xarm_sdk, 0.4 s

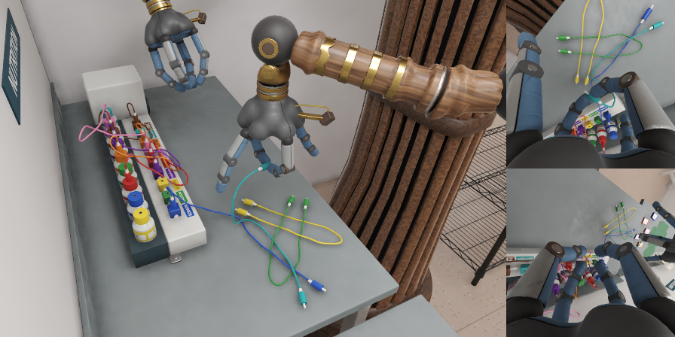R 533 -243 1107, -10 53 -84, 55 73 39, 28, tips 0 -24 179, 24 0 179, 0 24 179, -24 0 179. L 495 83 1032, 1 0 -100, -1 100 0, 6, tips 0 13 161, 124 0 174, 1 -13 161, -116 0 177. Base. Camera 861 629 1562, -40 -67 -63, -86 51 1
right.set_servo_cartesian([533.0, -242.6, 1106.6, 155.0, -21.5, 152.6])
right.set_gripper_position(124)
right.move_thumb(0.0, -23.7, 179.2)
right.move_index(24.1, 0.0, 179.1)
right.move_middle(0.1, 24.4, 178.9)
right.move_ring(-24.3, -0.2, 179.1)
left.set_servo_cartesian([495.3, 82.5, 1031.6, 179.8, 0.5, -179.5])
left.set_gripper_position(27)
left.move_thumb(0.0, 12.7, 160.8)
left.move_index(123.9, 0.0, 174.2)
left.move_middle(0.9, -13.1, 160.9)
left.move_ring(-116.1, 0.4, 176.8)
base.move(0.0, 0.0, 0.0)

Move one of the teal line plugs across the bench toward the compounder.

right.set_servo_cartesian([503.0, -288.2, 1122.5, 150.0, -26.9, 155.8])
right.move_index(23.8, 0.0, 179.3)
right.move_middle(-0.1, 24.8, 179.2)
right.move_ring(-23.8, -0.2, 179.3)
left.set_servo_cartesian([485.7, 6.1, 1018.5, 180.0, 0.5, -151.3])
left.set_gripper_position(0)
left.move_thumb(0.0, -4.2, 146.2)
left.move_index(129.1, 0.0, 170.7)
left.move_middle(0.0, 13.6, 136.8)
left.move_ring(-116.1, 0.4, 176.7)
base.move(-0.1, 0.0, 0.0)
